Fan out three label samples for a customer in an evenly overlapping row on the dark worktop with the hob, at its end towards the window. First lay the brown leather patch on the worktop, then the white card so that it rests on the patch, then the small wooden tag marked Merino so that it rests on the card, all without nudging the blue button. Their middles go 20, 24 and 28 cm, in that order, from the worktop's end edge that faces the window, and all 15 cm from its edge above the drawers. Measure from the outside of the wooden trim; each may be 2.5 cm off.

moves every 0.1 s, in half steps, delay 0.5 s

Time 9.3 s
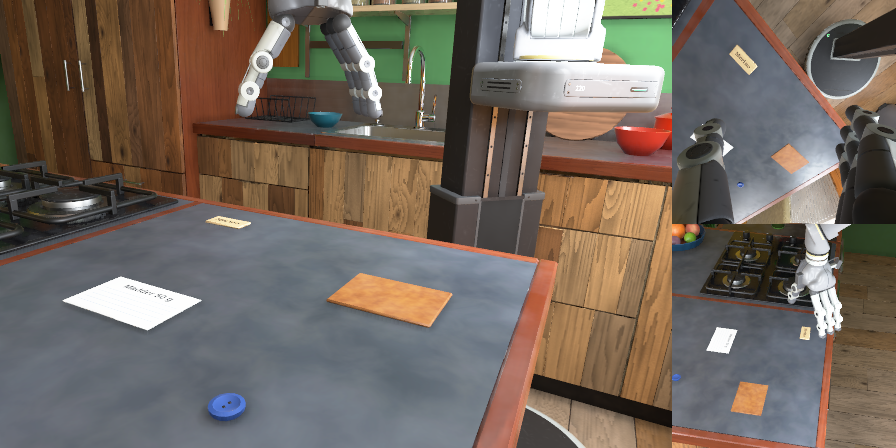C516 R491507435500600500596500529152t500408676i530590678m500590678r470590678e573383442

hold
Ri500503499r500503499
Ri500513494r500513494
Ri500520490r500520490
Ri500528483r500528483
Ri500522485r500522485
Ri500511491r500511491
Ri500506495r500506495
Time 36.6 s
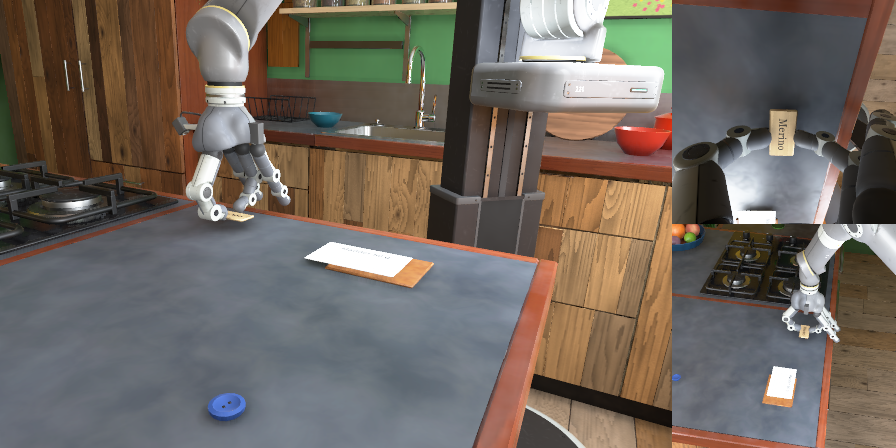C516 R460553448501600501547499588026t500473658i530615666m500522660r470614666e530414444

R572500439e546484472
R574508440
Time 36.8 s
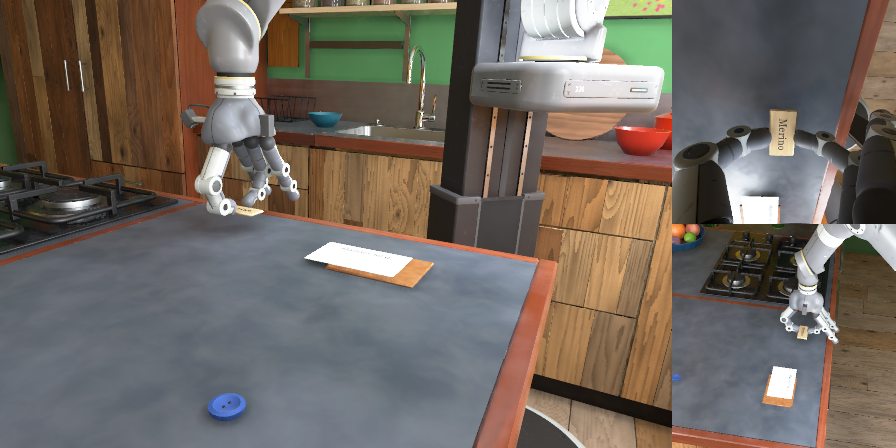C516 R465549443500600501547499588026t500473658i530615666m500522660r470614666e534410442

R572512441500500498500
R562520449
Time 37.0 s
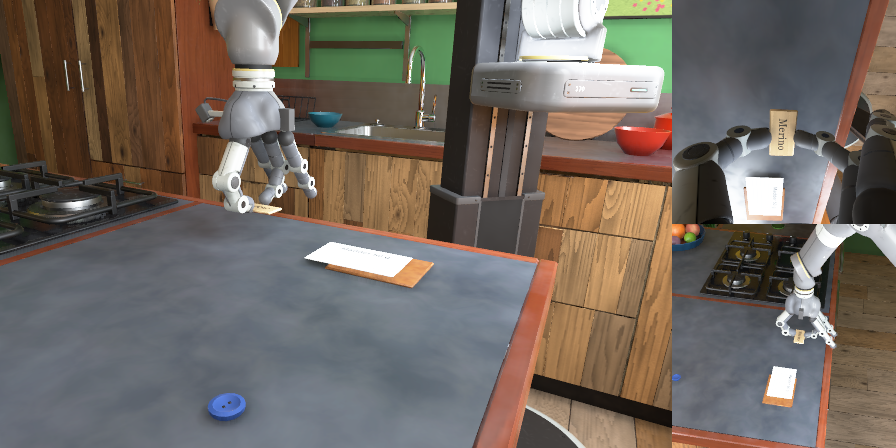C516 R474547436500600501547499588026t500473658i530615666m500522660r470614666e541405439

R549526460
R533528475
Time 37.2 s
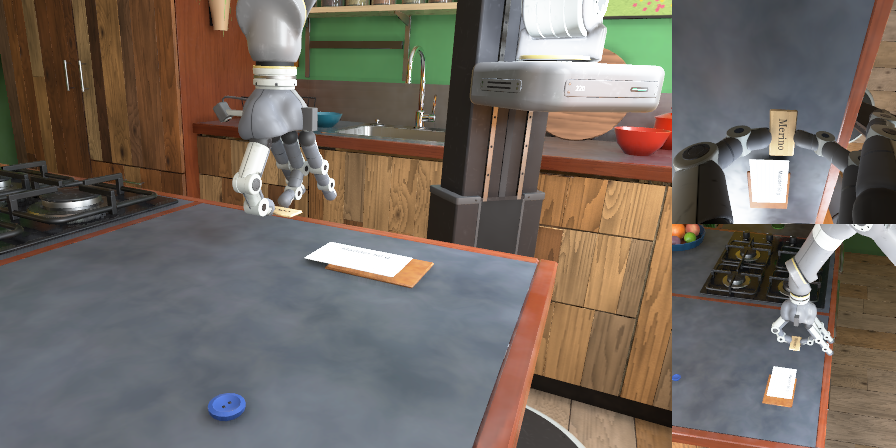C516 R482546429500600501547499588026t500473658i530615666m500522660r470614666e546402436

R518524484
R508518492
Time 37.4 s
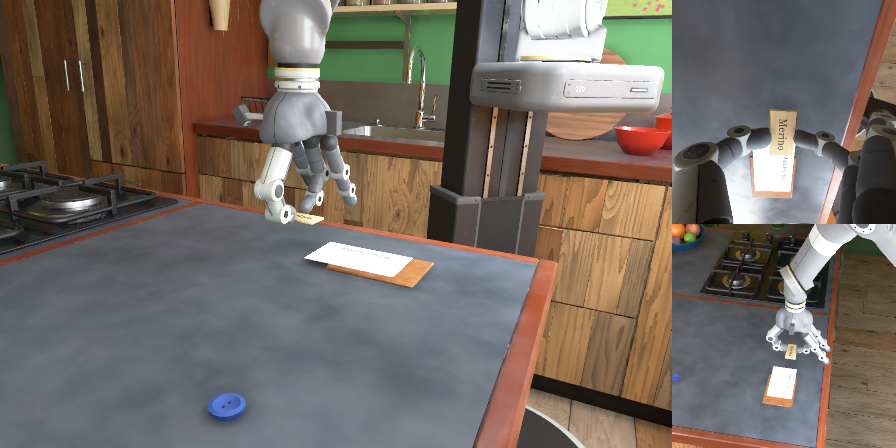C516 R490547423500600501548499588026t500473658i530615666m500522660r470614666e551401432

R502514499
R500508500
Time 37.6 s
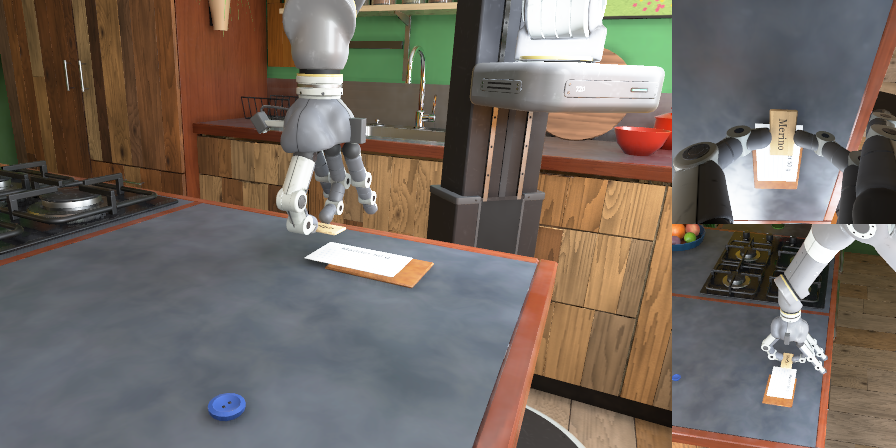C516 R497549417501600502547498588026t500473658i530615666m500522660r470614666e555401429

hold
hold
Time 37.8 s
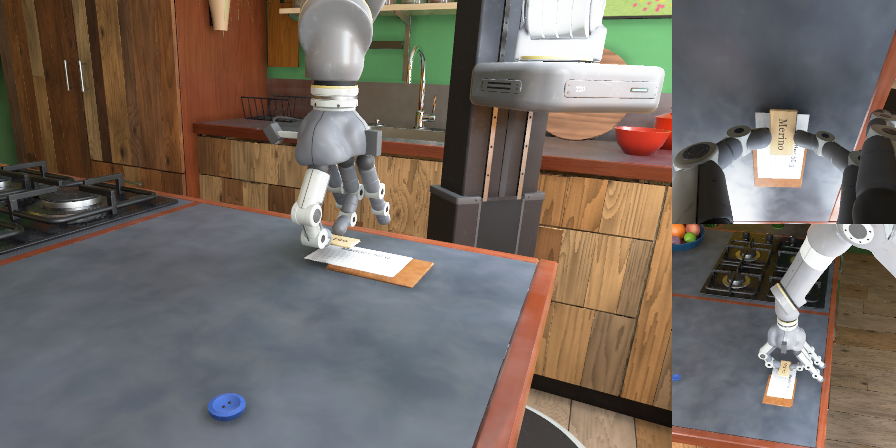C516 R501552414501600502547498588026t500473658i530615666m500522660r470614666e557403426

hold
Rt500501499m500498499
